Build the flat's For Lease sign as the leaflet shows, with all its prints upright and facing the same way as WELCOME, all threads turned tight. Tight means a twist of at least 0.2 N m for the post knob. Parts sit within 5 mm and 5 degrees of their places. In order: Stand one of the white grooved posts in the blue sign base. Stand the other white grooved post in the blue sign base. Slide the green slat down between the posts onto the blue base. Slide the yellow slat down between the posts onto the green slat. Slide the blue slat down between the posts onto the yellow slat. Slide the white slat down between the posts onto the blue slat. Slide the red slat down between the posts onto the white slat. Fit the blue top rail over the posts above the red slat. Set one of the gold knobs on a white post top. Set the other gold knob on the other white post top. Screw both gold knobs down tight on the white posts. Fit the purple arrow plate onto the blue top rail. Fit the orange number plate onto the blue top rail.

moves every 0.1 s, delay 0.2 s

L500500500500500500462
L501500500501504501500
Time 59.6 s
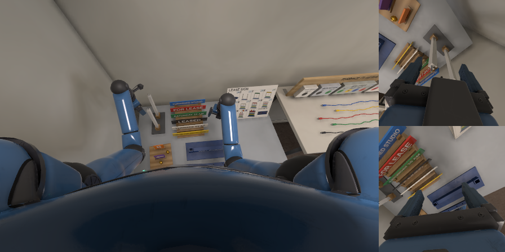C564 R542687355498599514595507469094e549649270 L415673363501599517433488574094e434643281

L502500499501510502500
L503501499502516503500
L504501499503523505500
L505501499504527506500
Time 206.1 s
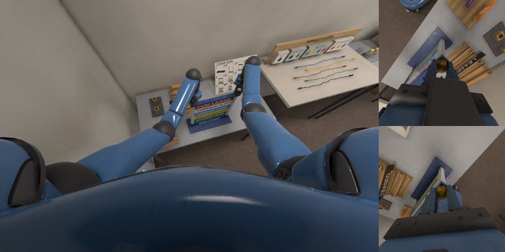C564 R580675398500600500590500457026e565616320 L501675374500600500422500563026e469627302

hold
hold
hold
L499501500
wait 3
R499500500500524500500 L500501500500525500500
R499500500500549500500 L500501500500549500500
R499500500500557500500 L500501500500557500500
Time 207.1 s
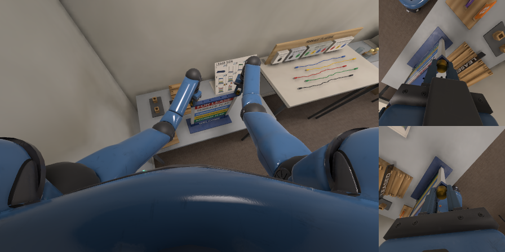C564 R580675398500600500576500435026e564616320 L501675374500600500440500580026e468627302

R500500500500558500500 L500501500500559500500
R499500500500558500500 L501501500500559500500
R499500500501558500500 L501501499500559500500
R499500500501558500500 L500501499500559500500
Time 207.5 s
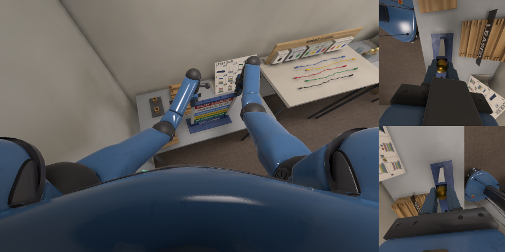C564 R580675398500600500509500400026e564616320 L501675374500600500513500599026e469626302

R499500500500558500500 L500501499500559500500
R500500500500558500500 L500501500500558500500
R500500500500558500500 L500501500500558499500
R500500501501558500500 L500501500500559499500
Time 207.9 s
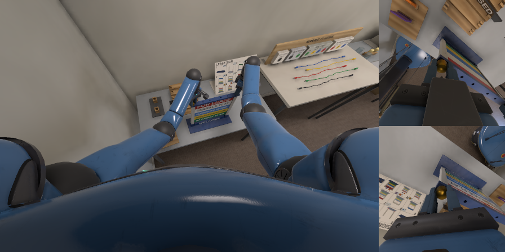C564 R580675398501600500428500430026e564616320 L501675374500600500585500552026e469627302

R499500501501558500500 L500501499500558500500
R500500501500558500500 L500501499500558500500
R500500501500558501500 L500501499500559500500
R500500500501558501500 L500501500500559500500
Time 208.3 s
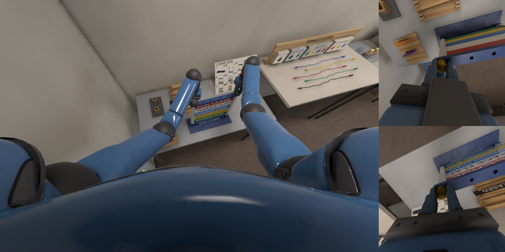C564 R580675398501600500401501512026e564616320 L501675374500600500594500466026e469627302

R500500500500558500500 L500501500500558500500
R500500500500558500500 L500501500500558500500
R500500500500558500500 L500501500500558500500
R501500500500558500500 L500501500500558500500
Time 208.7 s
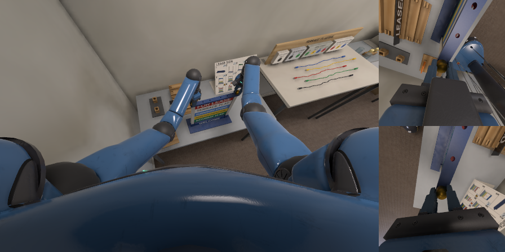C564 R580675398500600500456500590026e564616320 L501675374500600500522500403026e469627302

R501500500500558500500 L499501500500558500500
R501500500501558500500 L499501500500559500500
R500500500501558500500 L500501500500559500500
R500500500500558500500 L500501500500558500500
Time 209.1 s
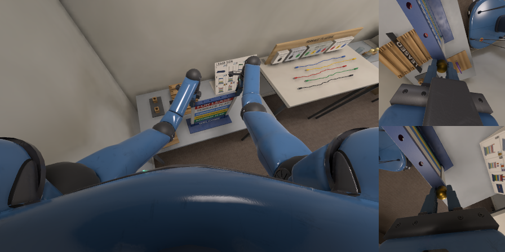C564 R580675398500600500532500595026e564616320 L501675374500600500447500415026e468627302

R500500500500558500500 L500501500500558500500
R500500500500558500500 L500501500500558500500
R500500500500554500511 L500501500500554500511
R500500500500534500500 L500501500500534500500
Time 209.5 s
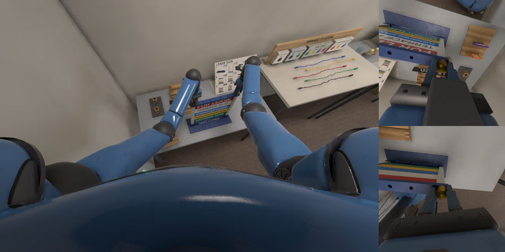C564 R580675398500600500594500535026e565616320 L501675374500600500401500487026e469627302

L500501500500512500500
hold
L500500500
hold
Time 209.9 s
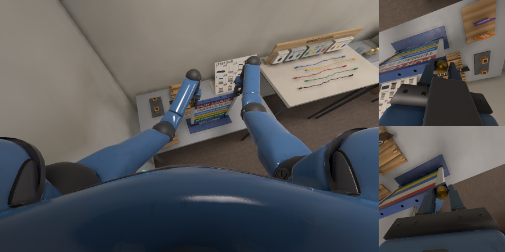C564 R580676398500600500600500506037e565616320 L501676374500600500401500517037e469627301

hold
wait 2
R500500499500476500500 L500500500500475500500
R500500499500451500500 L500500500500451500500
R500499500500443500500 L500499500500443500500
